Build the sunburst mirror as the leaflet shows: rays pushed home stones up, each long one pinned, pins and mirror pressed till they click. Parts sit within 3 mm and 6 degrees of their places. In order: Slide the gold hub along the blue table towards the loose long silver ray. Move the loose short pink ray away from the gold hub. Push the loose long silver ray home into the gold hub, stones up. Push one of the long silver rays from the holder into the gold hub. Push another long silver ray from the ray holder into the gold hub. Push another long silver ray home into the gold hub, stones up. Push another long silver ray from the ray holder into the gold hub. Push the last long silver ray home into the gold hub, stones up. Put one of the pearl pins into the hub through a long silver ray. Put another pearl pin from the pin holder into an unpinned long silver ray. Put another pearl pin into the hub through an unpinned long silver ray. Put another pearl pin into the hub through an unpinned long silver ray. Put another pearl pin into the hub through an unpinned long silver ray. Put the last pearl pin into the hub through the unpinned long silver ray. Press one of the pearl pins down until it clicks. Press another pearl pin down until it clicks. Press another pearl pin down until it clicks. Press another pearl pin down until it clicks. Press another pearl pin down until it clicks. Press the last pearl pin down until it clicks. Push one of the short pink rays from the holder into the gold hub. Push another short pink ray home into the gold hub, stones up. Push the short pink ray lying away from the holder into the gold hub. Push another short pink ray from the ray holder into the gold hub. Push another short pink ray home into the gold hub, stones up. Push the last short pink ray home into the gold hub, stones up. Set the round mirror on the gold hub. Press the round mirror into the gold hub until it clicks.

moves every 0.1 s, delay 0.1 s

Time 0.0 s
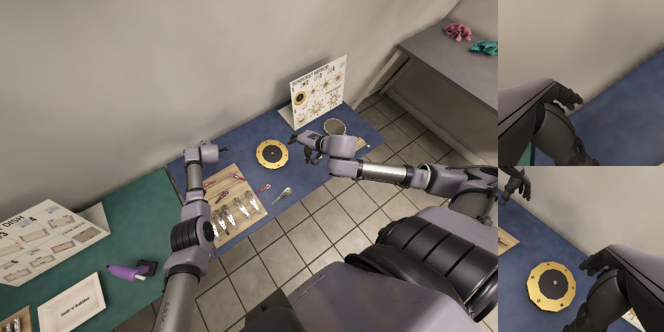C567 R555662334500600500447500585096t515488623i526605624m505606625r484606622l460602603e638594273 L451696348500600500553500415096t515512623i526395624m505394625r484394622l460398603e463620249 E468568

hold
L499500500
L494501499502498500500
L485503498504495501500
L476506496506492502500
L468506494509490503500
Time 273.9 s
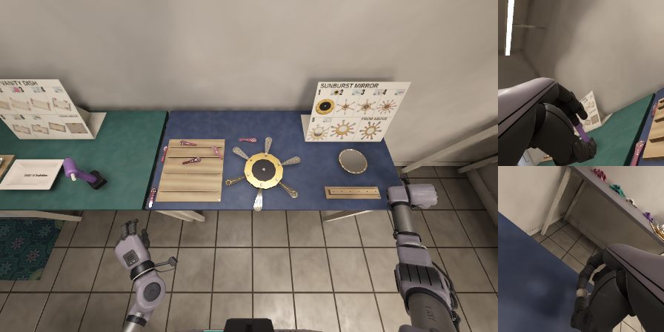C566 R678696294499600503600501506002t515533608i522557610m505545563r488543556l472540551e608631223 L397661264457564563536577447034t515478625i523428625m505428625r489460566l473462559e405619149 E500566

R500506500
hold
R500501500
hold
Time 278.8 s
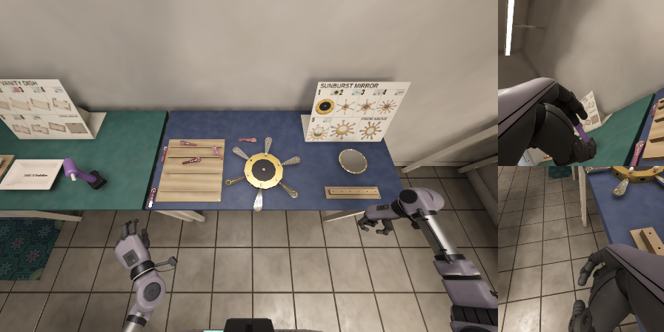C566 R623684257511579440415539536011t515528608i522565610m505543574r489540566l473538559e624616204 L398661264457564563536577447034t515478625i523428625m505428625r489460566l473462559e405619149 E500566

R477501480504473519500
R483500485504480514500
R489500489502487510500
R495500495501494505500
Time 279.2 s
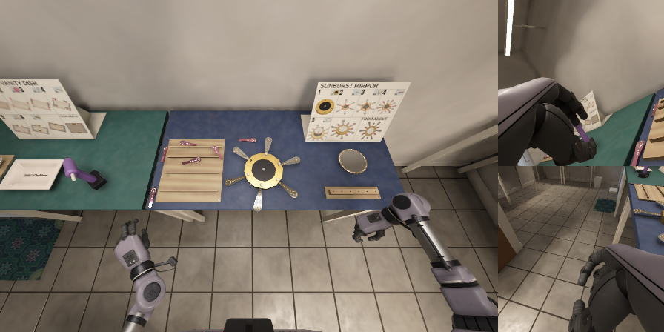C566 R614685250511586450401515503011t515528608i522565610m505543574r489540566l473538559e623616201 L397661264457564563536577447034t515478625i523428625m505428625r489460566l473462559e405619149 E500566

hold
hold
hold
B499498501
B498492506
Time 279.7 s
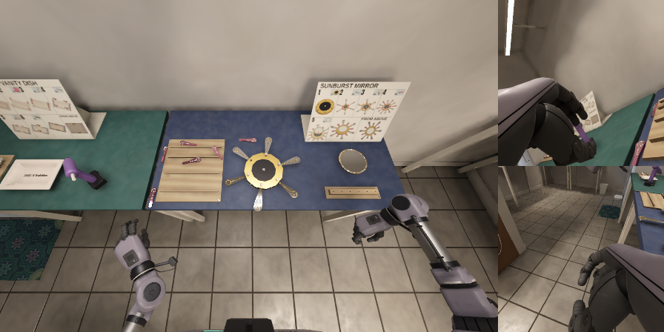C566 R613685249511586451401512500011t515528608i522565610m505543574r489540566l473538559e623616200 L398661264457564563536577447034t515478625i523428625m505428625r489460566l473462559e405619149 E500566

B496483512
B493473519
B491465525
B490457531
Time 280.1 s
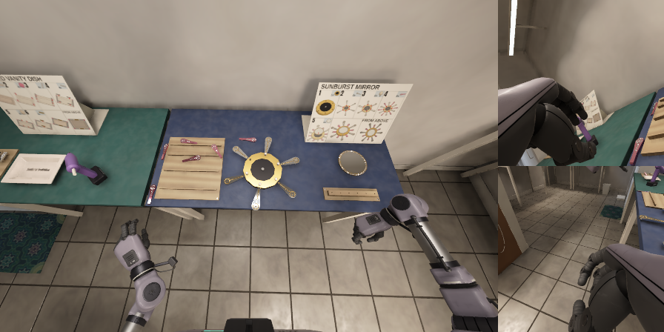C566 R619684243511586451401512499011t515528608i522565610m505543574r489540566l473538559e630616194 L403660255456564563537577447034t515478625i523428625m505428625r489460566l473462559e412618139 E500566

B489449536
B488444539
B487441542
B486437545
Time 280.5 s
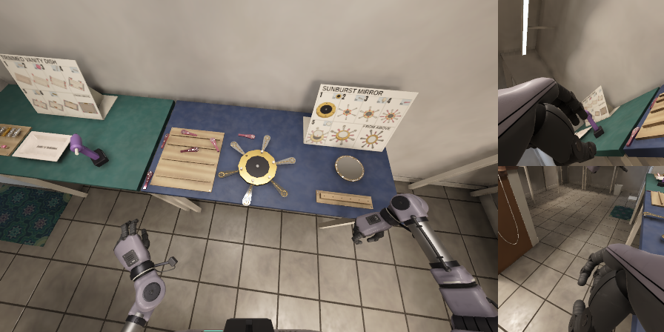C566 R616682250512586451401512497011t515528608i522565610m505543574r489540566l473538559e627614202 L400658258455564562538577448034t515478625i523428625m505428625r489460566l473462559e411616143 E500566

B486435546
B485433547
B485434547
B486434547
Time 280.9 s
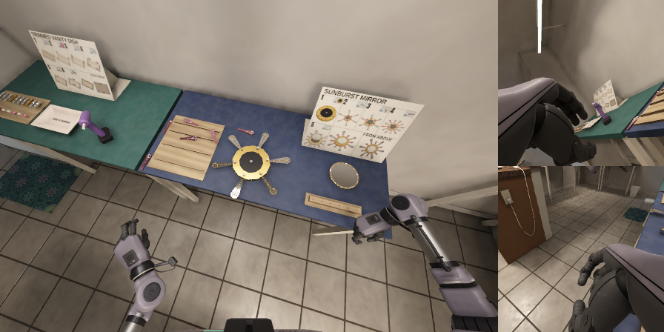C566 R616684249513586451401512496011t515528608i522565610m505543574r489540566l473538559e627615201 L400660256455564562538577448034t515478625i523428625m505428625r489460566l473462559e411617141 E500566

B487437544
B488443539
B488449536
B489454534
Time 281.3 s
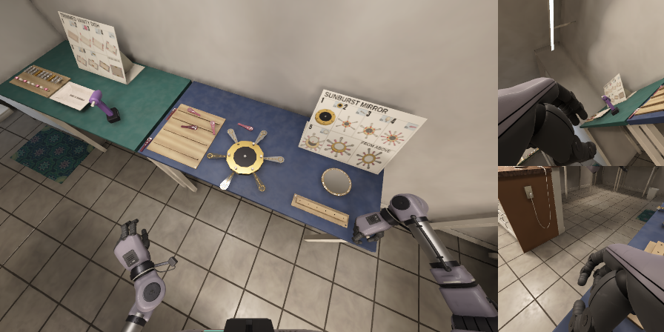C566 R618684251512586451401512497011t515528608i522565610m505543574r489540566l473538559e630616203 L402660259455564562538577448034t515478625i523428625m505428625r489460566l473462559e413618144 E500566

B491462528
B493470521
B495478515
B497488509
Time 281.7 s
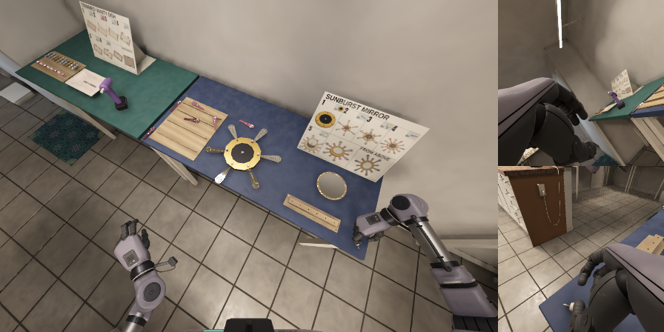C566 R617685251512586451401512497011t515528608i522565610m505543574r489540566l473538559e628617202 L401661259455564562538577448034t515478625i523428625m505428625r489460566l473462559e412619144 E500566

hold
hold
hold
hold
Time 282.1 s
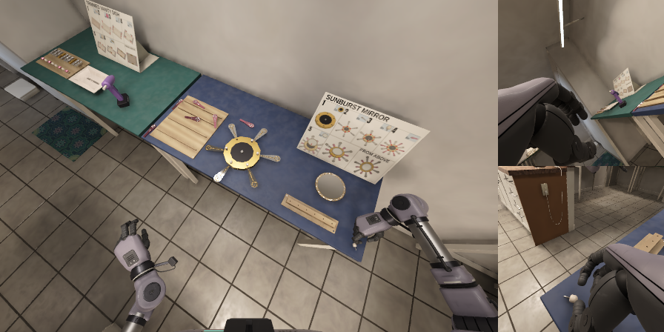C566 R612683250511586451401512499011t515528608i522565610m505543574r489540566l473538559e622615201 L396659263456564563536577447034t515478625i523428625m505428625r489460566l473462559e405617148 E500566

hold
hold
R498508497500498500500
R496516494500496500500
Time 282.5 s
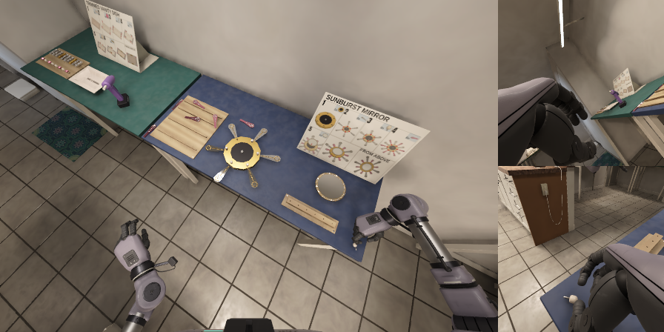C566 R612683250511586451401512499011t515528608i522565610m505543574r489540566l473538559e622614201 L396659263456564563536577447034t515478625i523428625m505428625r489460566l473462559e405617147 E500566

R493522492500495500500
R494524492500495500500
R496522495
R499517498
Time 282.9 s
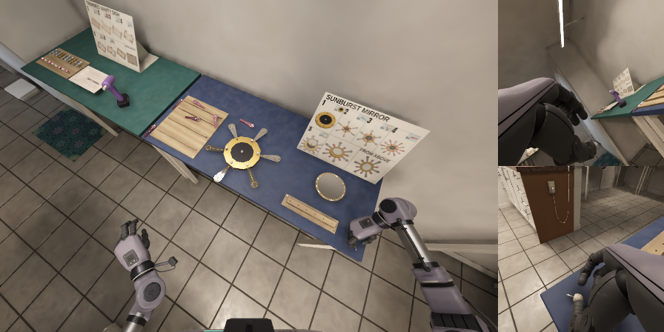C566 R610692247514586451401512493011t515528608i522565610m505543574r489540566l473538559e615623200 L396659263456564563536577447034t515478625i523428625m505428625r489460566l473462559e405617147 E500566

R500510500
hold
hold
hold
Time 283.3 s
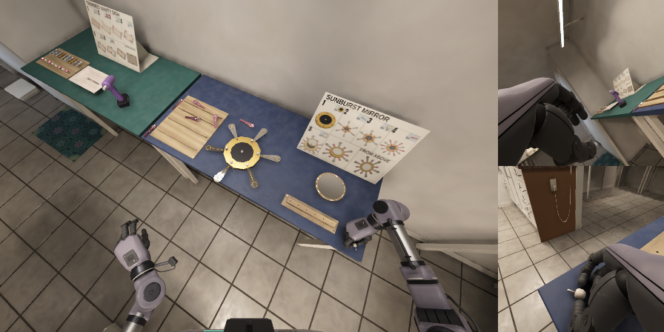C566 R609697246514586451401512492011t515528608i522565610m505543574r489540566l473538559e612627201 L396659263456564563536577447034t515478625i523428625m505428625r489460566l473462559e405617147 E500566

hold
R500502500
R500504500500499499500
R500505501
R500500500500500500500
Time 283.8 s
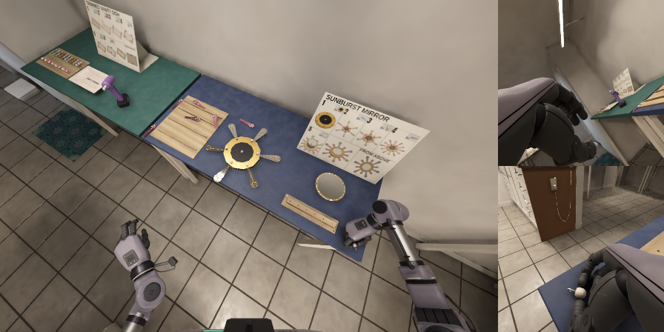C566 R610697246515586452401513492011t515528608i522565609m505543574r489540566l473538559e611628201 L396659263456564563536577447034t515478625i523428625m505428625r489460566l473462559e405617147 E500566

hold
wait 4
Rt500501500i500499500
Rt500504500i500495500
R500500501
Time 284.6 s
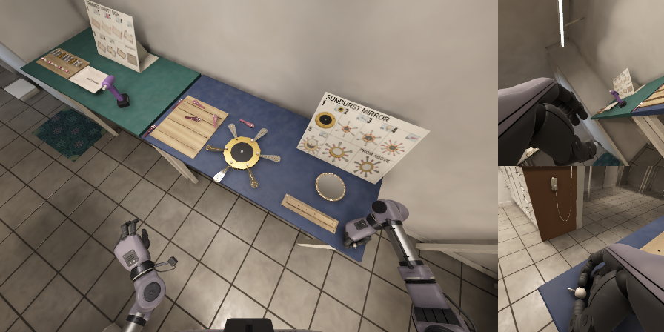C566 R610697246515586452401512492010t515529608i522564610m505543574r489540566l473538559e611628201 L396659263456564563536577447034t515478625i523428625m505428625r489460566l473462559e405617147 E500566

Rt500504500i500495500
R500500500i500495500
Rt500502500i500495500
Rt500500499i500498499
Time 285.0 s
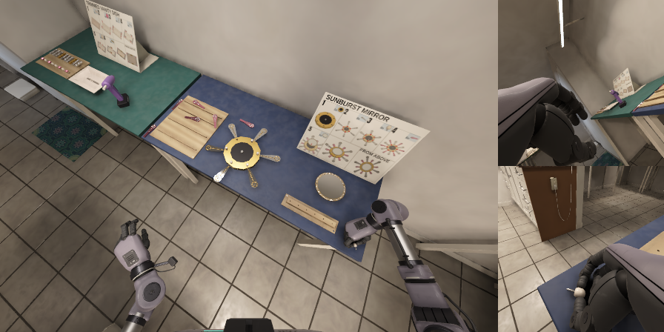C566 R610697246515586452401512492003t515533608i522559610m505543574r489540566l473538559e611628201 L396659263456564563536577447034t515478625i523428625m505428625r489460566l473462559e405617147 E500566

Rt501506496i499493495m500500498r500500498l500500498
Rt502513493i499489491m500500497r500500497
Rt502514493i499488492m500500497l500500497
R500501500t503515494i499487493m500500497r500500497
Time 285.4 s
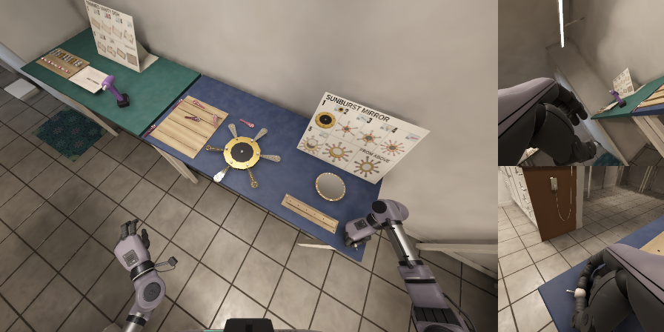C566 R610697246515586452401513492001t515534607i522556608m505543572r489540564l473538558e611628201 L396659263456564563536577447034t515478625i523428625m505428625r489460566l473462559e405617147 E500566

Rt504514495m500500497r500500497l500500498
Rm500500497l500500498
Rm500500497r500500497l500500498
hold
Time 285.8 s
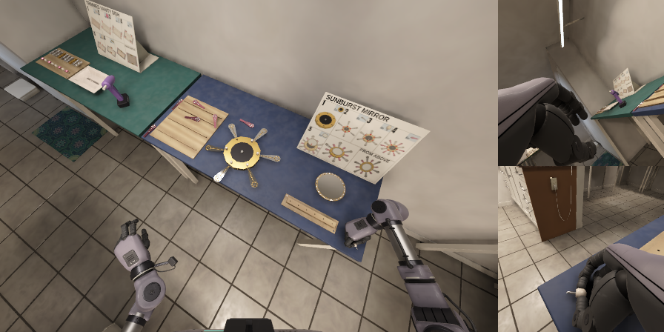C566 R610698246515586452401513492000t514535607i522556609m505543568r489540561l473538555e611628201 L396659263456564563536577447034t515478625i523428625m505428625r489460566l473462559e405617147 E500566

Ri499486492m500500497r500501497l500501498
hold
hold
R500494500i499486491m500501498r500501499l500501498
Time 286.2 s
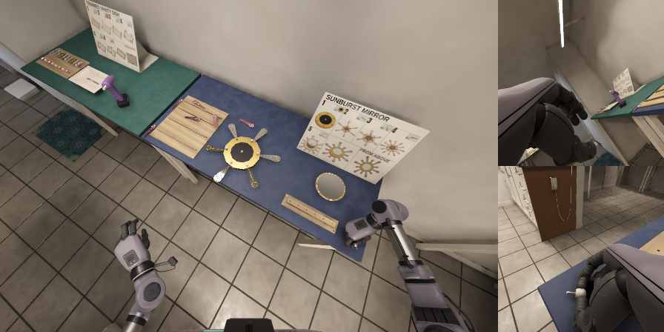C566 R610697246515586452401513492000t514535607i522556609m505544565r488541557l473539553e611628201 L396659263456564563536577447034t515478625i523428625m505428625r489460566l473462559e405617147 E500566

R500486500
R501479500
R500475500
R500473500
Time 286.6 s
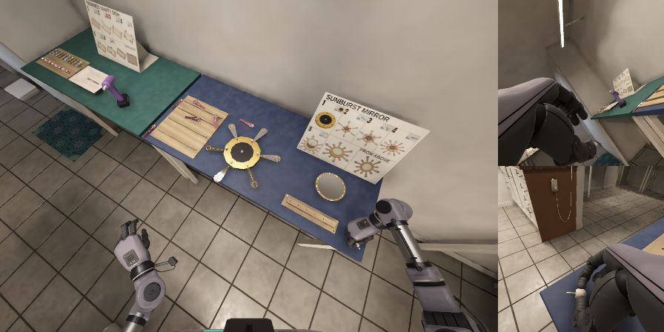C566 R610692246515586452401513492000t514535607i522556609m505545563r488542557l472540551e615624200 L396659263456564563536577447034t515478625i523428625m505428625r489460566l473462559e405617147 E500566

R500474501501500501500
R497482505505498502500
R494489511511496504500
R490494520519493508500
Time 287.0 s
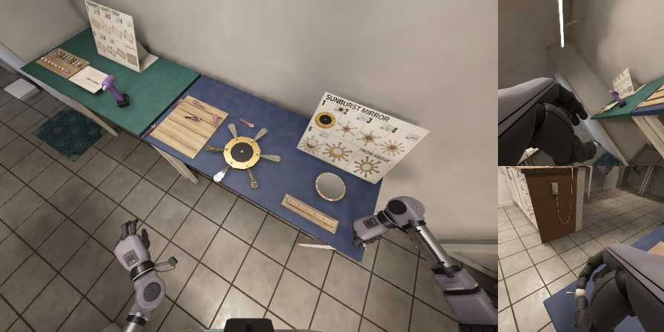C566 R609682247515588455401512490000t514535607i522556609m505545563r488542557l472540551e624612199 L396659263456564563536577447034t515478625i523428625m505428625r489460566l473462559e405617147 E500566

R489496527526490511500
R487498530530489513500
R486499532531488515500
R487499533531488516500
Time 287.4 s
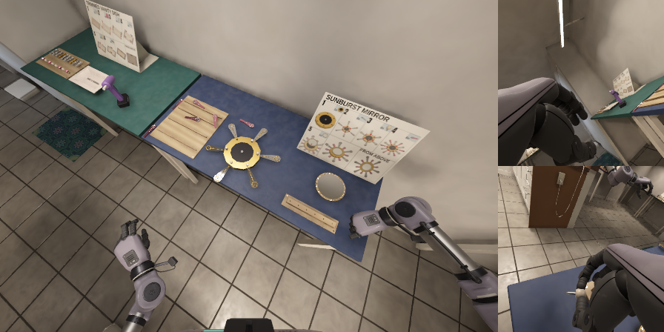C566 R604680259505599490402503480000t514535607i522556609m505545563r488542557l472540551e631600199 L396659263456564563536577447034t515478625i523428625m505428625r489460566l473462559e405617147 E500566

R488500533530488518500
R488501534529488519500
R488502533527488520500
R488502532526488521500
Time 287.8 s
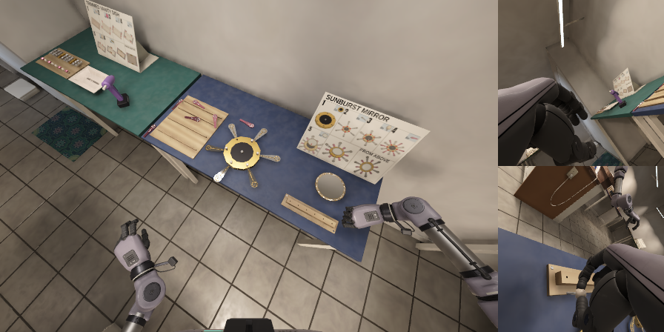C566 R597679276478592533408492461000t514535607i522556609m505545563r488542557l472540551e630601200 L396659263456564563536577447034t515478625i523428625m505428625r489460566l473462559e405617147 E500566

R489502530523489519500
R491502523517492515500
R494501514510495509500
R498500507505498504500t506514494r500501499l500501500
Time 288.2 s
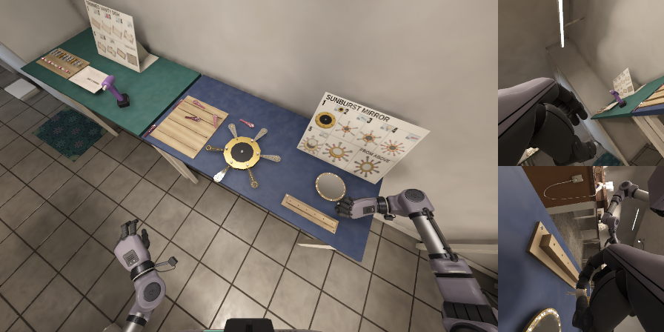C566 R592679289448567554419484443000t514535607i522556609m505545563r488542557l472540551e620618207 L396659263456564563536577447034t515478625i523428625m505428625r489460566l473462559e405617147 E500566

hold
hold
hold
hold
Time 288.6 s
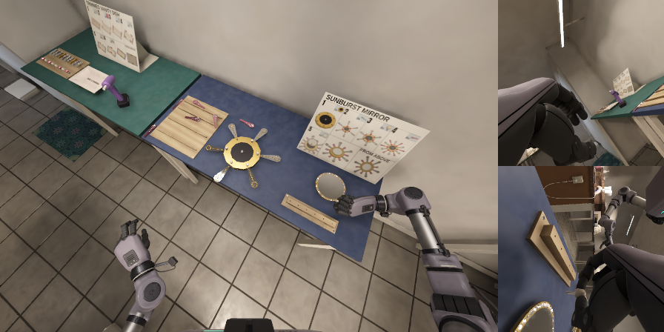C566 R591679291445562556421484441001t515535608i522556609m505545563r488543556l472540551e618620209 L396659263456564563536577447034t515478625i523428625m505428625r489460566l473462559e405617147 E500566

hold
B505503506
B515509517
B525515530
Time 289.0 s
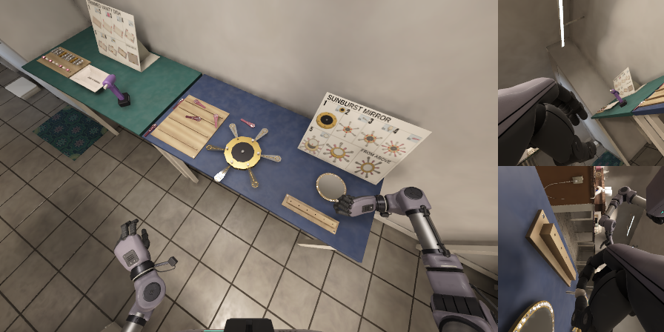C566 R590679292445563555421484440001t515535608i522556609m505545563r488543556l472540551e618620209 L396659262456564562537577447034t515478625i523428625m505428625r489460566l473462559e405617148 E500566

B534521541
B541527550
B547530557
B552534563
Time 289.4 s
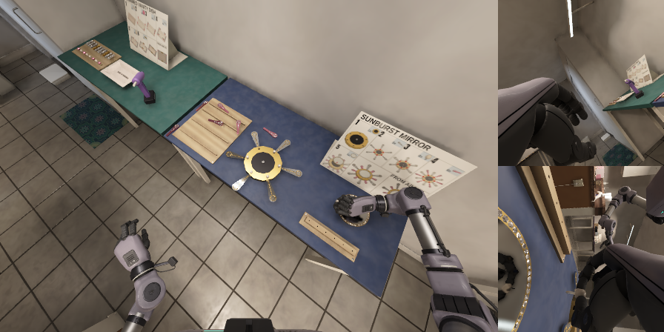C567 R591680293444562554423484439001t515535608i522556609m505545563r488543556l472540551e623621206 L397660259454564562538577448034t515478625i523428625m505428625r489460566l473462559e409618143 E500566

B554535566
B553535566
B552535565
B548532559
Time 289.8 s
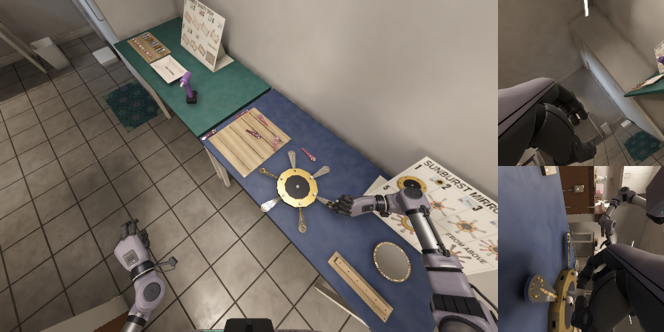C566 R592681294444562554423484439001t515535608i522556609m505545563r488543556l472540551e624622207 L398661260454564562538577448034t515478625i523428625m505428625r489460566l473462559e411619145 E500566

B544529554
B536523545
B529518535
B519512523
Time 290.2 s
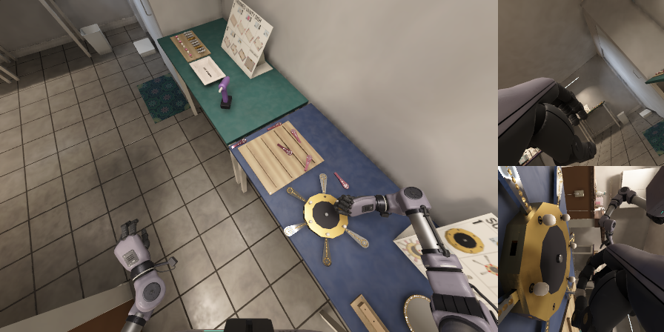C565 R593681295444562555422484439001t515535608i522556609m505545563r488543556l472540551e623622211 L399661263455564562537577448034t515478625i523428625m505428625r489460566l473462559e410619147 E500566

B509505511
hold
hold
hold
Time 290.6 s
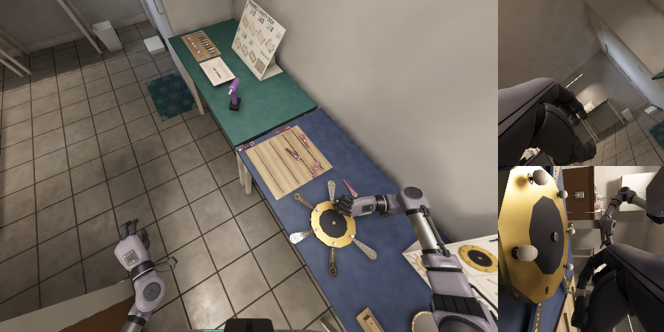C566 R596682290445563555422484440001t515535608i522556609m505545563r488543556l472540551e625623208 L402662259456564562537577448034t515478625i523428625m505428625r489460566l473462559e412620144 E500566

hold
hold
hold
R501506500
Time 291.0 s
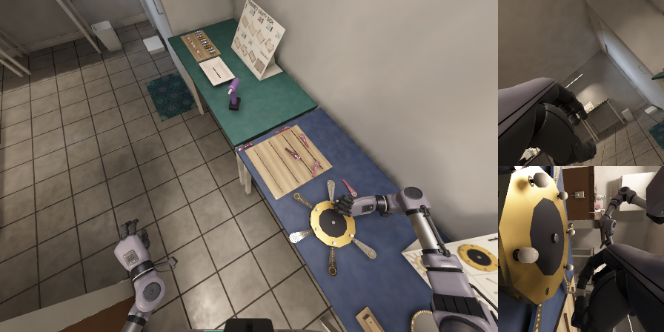C566 R593680289445562556421484441001t515535608i522556609m505545563r488543556l472540551e621621207 L399660260456564563537577447034t515478625i523428625m505428625r489460566l473462559e408618145 E500566

R501512500
R501514500501499500500
R501514500
R501509500
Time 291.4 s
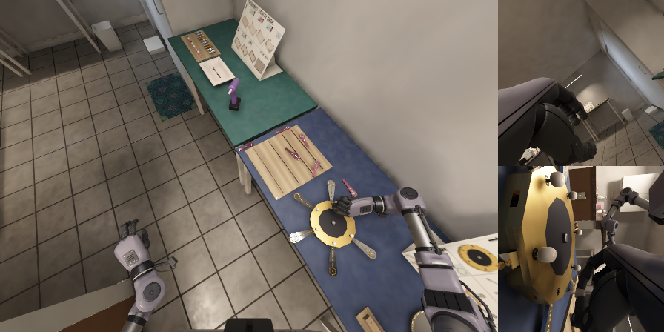C566 R594685289445562556422484440001t515535608i522556609m505545563r488543556l472540551e619624209 L399660260456564563537577447034t515478625i523428625m505428625r489460566l473462559e408618145 E500566

hold
R500500500500500499500
hold
hold
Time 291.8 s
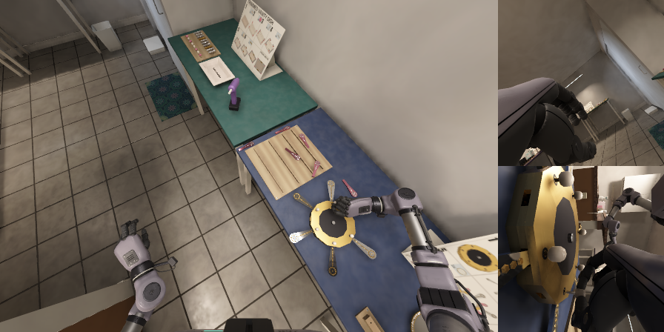C566 R594686289445562556422485440001t515535608i522556609m505545563r488543556l472540551e617625210 L399660260456564563537577447034t515478625i523428625m505428625r489460566l473462559e408618145 E500566

hold
hold
hold
R501500499
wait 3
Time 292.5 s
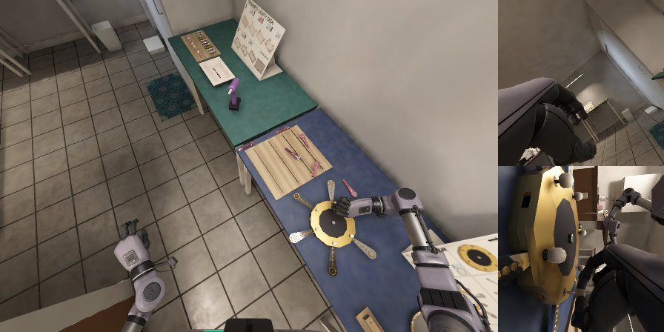C566 R594686289445562556422485440001t515535608i522556609m505545563r488543556l472540551e618625209 L399660260456564563537577447034t515478625i523428625m505428625r489460566l473462559e408618145 E500566

R500501501
R500501502
hold
hold
hold
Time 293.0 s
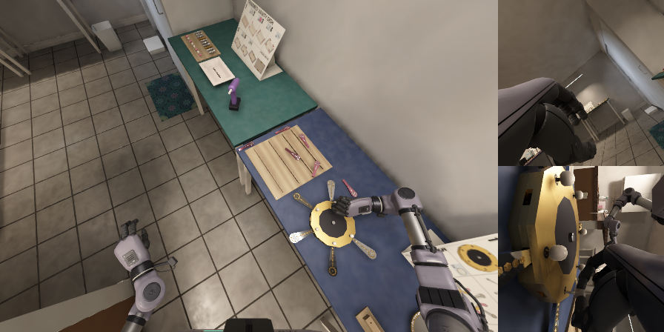C566 R594687289445562556422485440001t515535608i522556609m505545563r488543556l472540551e617625210 L399660260456564563537577447034t515478625i523428625m505428625r489460566l473462559e408618145 E500566

R499501499
hold
hold
hold
R501500500
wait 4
R500501500
R500502500
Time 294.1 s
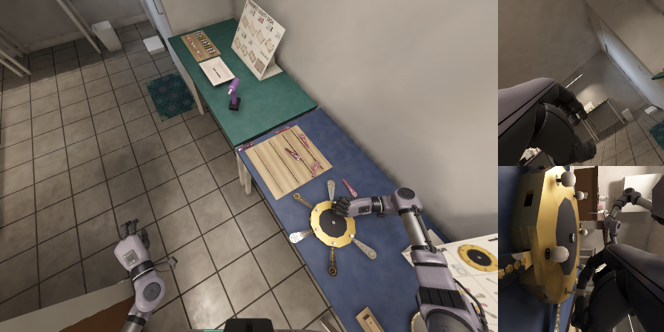C566 R594687289445562556422485440001t515535608i522556609m505545563r488543556l472540551e617625210 L399660260456564563537577447034t515478625i523428625m505428625r489460566l473462559e408618145 E500566

R500503500
hold
hold
R500500500
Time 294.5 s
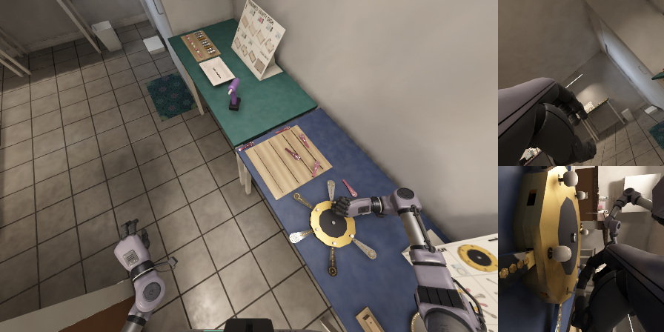C566 R594687289445562556422485440001t515535608i522556609m505545563r488543556l472540551e617626210 L399660260456564563537577447034t515478625i523428625m505428625r489460566l473462559e408618145 E500566

R500499500
R500498500
R500497501
hold
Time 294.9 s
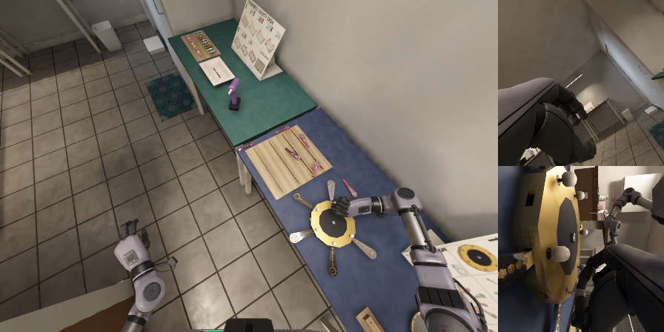C566 R594687289445562556422485440001t515535608i522556609m505545563r488543556l472540551e617626210 L399660260456564563537577447034t515478625i523428625m505428625r489460566l473462559e408618145 E500566

hold
hold
R498501499
R496501500
hold
